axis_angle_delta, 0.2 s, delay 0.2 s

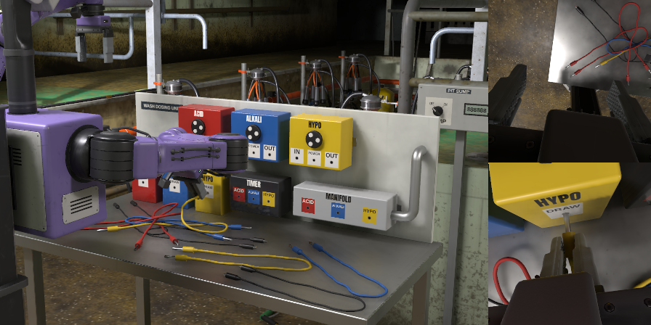R 627 -67 76, 57 0 -82, 0 -100 0, 13. L 536 238 466, 0 0 -100, 0 -100 0, 94. Base. Camera -996 -1213 610, 83 51 -22, 52 -85 0

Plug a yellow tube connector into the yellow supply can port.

right position: 1.8 0.0 0.0; gripper: 0.0
left position: 0.0 0.0 0.0
base: 0.0 0.0 0.0
